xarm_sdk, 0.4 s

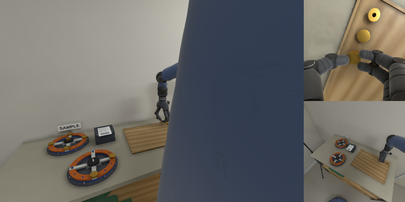R 892 -390 40, 0 0 -100, -99 -16 0, 19, tips 0 -23 159, 15 19 161, -15 18 160. Base. Camera 64 229 491, 82 -51 -26, -53 -85 -1
arm.set_servo_cartesian([892.2, -390.3, 39.5, 179.8, -0.2, -80.7])
arm.set_gripper_position(108)
arm.move_thumb(0.0, -23.3, 158.7)
arm.move_index(15.2, 19.4, 160.8)
arm.move_middle(-15.2, 17.9, 159.9)
base.move(0.0, 0.0, 0.0)

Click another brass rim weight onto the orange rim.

arm.set_servo_cartesian([878.9, -317.2, 96.4, 179.6, -0.1, -80.6])
arm.set_gripper_position(22)
arm.move_thumb(0.0, -17.0, 155.3)
arm.move_index(15.2, 11.7, 157.6)
arm.move_middle(-15.2, 12.3, 157.7)
